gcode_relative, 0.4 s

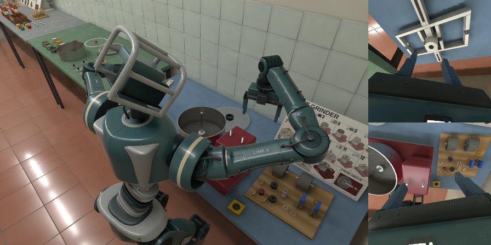R 399 -269 348, 0 0 -100, 18 -98 0, 110. L 423 545 94, -31 25 -92, -64 -77 0, 56. Base. Camera -360 -504 952, 59 48 -65, 60 -80 -4

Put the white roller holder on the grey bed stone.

T2 G91 G1 X0.0 Y0.7 Z-4.8 A0.0 B0.0 C0.2 S56.4
